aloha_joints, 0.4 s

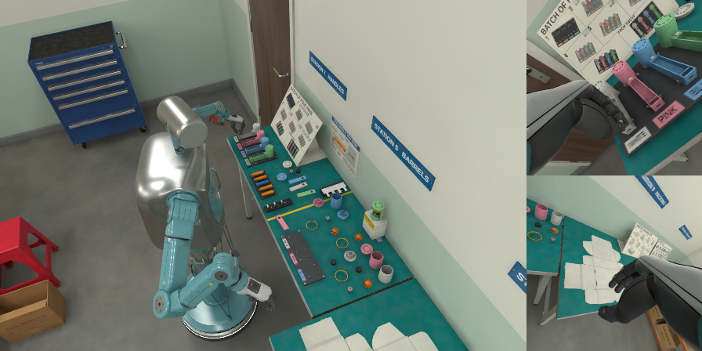R joints -22 50 63 132 59 -101 23, 287 -521 330, 1 0 -100, 91 -42 1, 38, tips 15 20 125, 21 73 125, 4 73 125. L joints -30 59 30 54 105 -43 -55, 237 729 65, 0 0 -100, -97 -22 0, 3, tips 14 -37 124, 21 -54 126, 5 -55 125. Torso joints 398. Base. Camera 324 -1121 1536, 1 70 -71, 99 -9 -7
[-0.519, 1.032, 0.521, 0.939, 1.835, -0.749, -0.965, 0.03, 0.014, -0.037, 0.124, 0.021, -0.054, 0.126, 0.005, -0.055, 0.125, -0.376, 0.867, 1.096, 2.306, 1.025, -1.762, 0.397, 0.40, 0.015, 0.020, 0.125, 0.021, 0.073, 0.125, 0.004, 0.073, 0.125, 0.398, 0.000, 0.000, 0.000]

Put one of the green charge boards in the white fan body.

[-0.493, 1.035, 0.506, 0.914, 1.837, -0.760, -0.981, 0.01, 0.015, -0.045, 0.121, 0.020, -0.047, 0.123, 0.004, -0.052, 0.124, -0.376, 0.868, 1.095, 2.306, 1.025, -1.762, 0.397, 0.40, 0.015, 0.020, 0.125, 0.021, 0.073, 0.125, 0.004, 0.074, 0.125, 0.398, 0.000, 0.000, 0.000]
